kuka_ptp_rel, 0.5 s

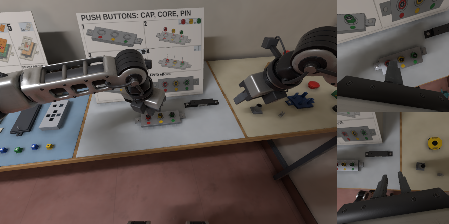R joints 63 62 -64 123 -114 79 38, 442 -219 119, 39 14 -91, 34 -94 0, 29. L joints 71 29 -83 105 -118 83 52, 452 58 47, 24 -10 -97, -39 -92 0, 0. Torso joints 378. Base. Head 0 50. Camera 117 0 445, 64 0 -77, 0 -100 0

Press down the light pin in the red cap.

R: PTP_REL {A1 0.02, A2 -0.20, A3 -0.06, A4 -0.28, A5 0.00, A6 0.03, A7 -0.11}
L: PTP_REL {A1 -1.85, A2 0.78, A3 -0.99, A4 -0.67, A5 -1.74, A6 -2.07, A7 -0.71}
